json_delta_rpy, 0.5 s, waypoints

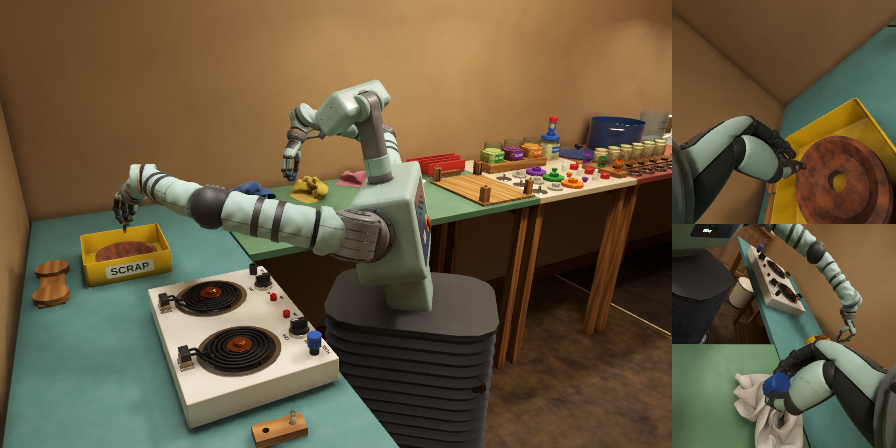R 419 -356 185, 0 0 -100, 26 97 0, 21, tips 12 21 104, 20 54 105, 6 56 104. L 768 62 150, 23 -11 -97, -88 41 -26, 3, tips 13 -31 104, 18 -46 105, 4 -47 105. Base. Camera -66 1202 663, 19 -91 -37, -98 -21 1

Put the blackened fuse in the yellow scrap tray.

{"right": {"position": {"x": 0.4, "y": 0.0, "z": -0.1}, "grip": 0.07, "thumb": {"thumb_x": 1.7, "thumb_y": 16.2, "thumb_z": -5.1}, "index": {"index_x": -1.0, "index_y": -6.9, "index_z": -2.0}, "middle": {"middle_x": -0.1, "middle_y": -7.8, "middle_z": -2.9}}, "left": {"position": {"x": -1.2, "y": -3.1, "z": -71.6}, "rotation": {"roll": 0.1, "pitch": 0.1, "yaw": -0.5}, "grip": 0.00, "thumb": {"thumb_x": 0.0, "thumb_y": -4.9, "thumb_z": -1.3}, "index": {"index_x": -0.4, "index_y": 2.1, "index_z": -0.5}, "middle": {"middle_x": 0.2, "middle_y": 2.1, "middle_z": -0.8}}, "base": {"forward": 0.0, "left": -0.1, "turn_left": 0.0}}
